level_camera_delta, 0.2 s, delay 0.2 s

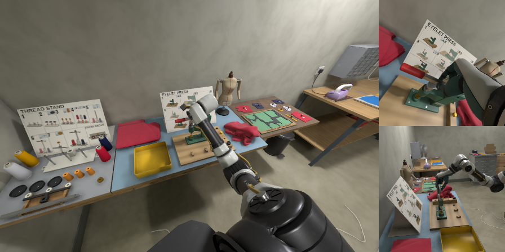R 30 448 609, -9 98 20, -21 -21 96, 0, tips 15 37 124, 16 57 124, 7 45 63, -10 43 56, -22 41 51. Base. Head -35 39. Camera 676, 1 65 76, 100 -1 0

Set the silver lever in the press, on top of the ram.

R499514503486497492500t503512496i501490496r500500500l500500500 B500500500
